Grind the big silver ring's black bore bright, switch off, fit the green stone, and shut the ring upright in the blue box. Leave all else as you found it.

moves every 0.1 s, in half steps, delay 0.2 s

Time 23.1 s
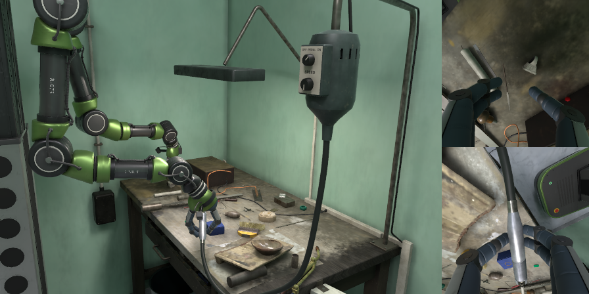C514 R482640521500598521400500499018t500483644i512518646m488519646e383566484 L440644675500600500527500596044t500531645i512470647m488470647e372566604

L496504514
hold
hold
L498498499500500500500
hold
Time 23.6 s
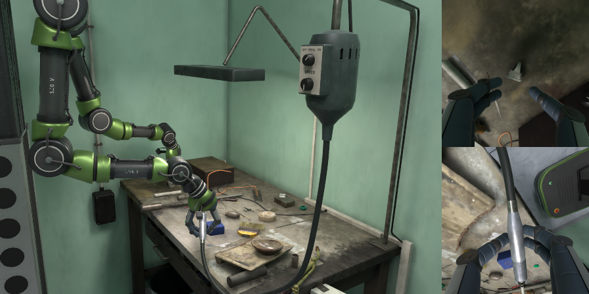C514 R482640521500598521400500499018t500483644i512518646m488519646e383566484 L439646680500600500531500595044t500531645i512470647m488470647e373565606

Rt500529485
hold
hold
L499498497
L500498496
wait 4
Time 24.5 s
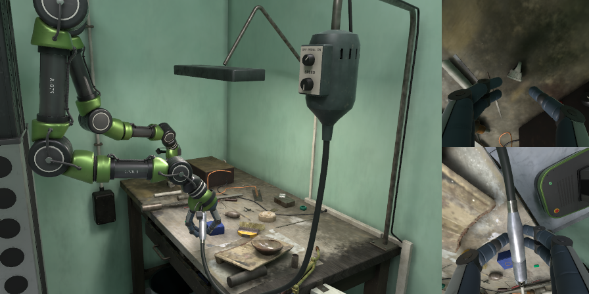C514 R482640521500598521400500499018t500483644i512518646m488519646e383566484 L439646680500600500531500595044t500531645i512470647m488470647e373565606

L499526497
L500550496
L498556495
L499544497
L499532497
L499524497
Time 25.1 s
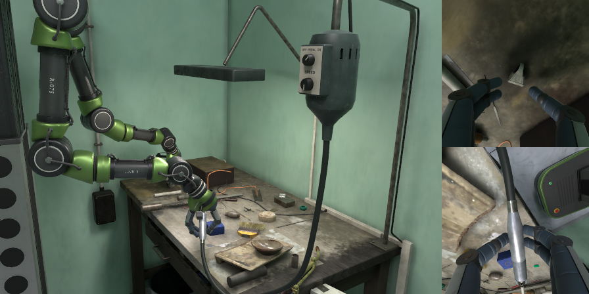C514 R482640521500598521400500499018t500483644i512518646m488519646e383566484 L439654679500600500531500595044t500531645i512470647m488470647e375564608

Ri500473487m500473487 L499516497
hold
hold
hold
hold
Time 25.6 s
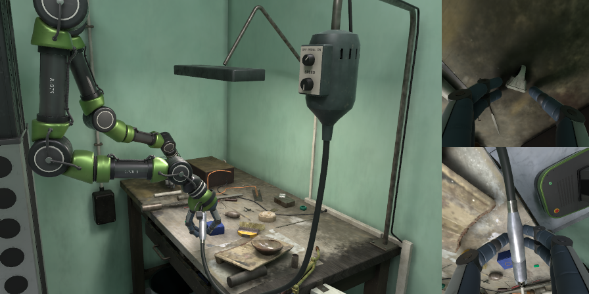C514 R482640521500598521400500499018t500483644i512518646m488519646e383566484 L439657679500600500531500595044t500531645i512470647m488470647e377564609

L497500501t500496500i500505500m500505500
L495500502
Lt500496500i500505500m500505500
Lt500496500i500505500m500505500
Lt500496500i500505500m500505500
Lt500496500i500505500m500505500
Rt500528486 Lt500496500i500505500m500505500
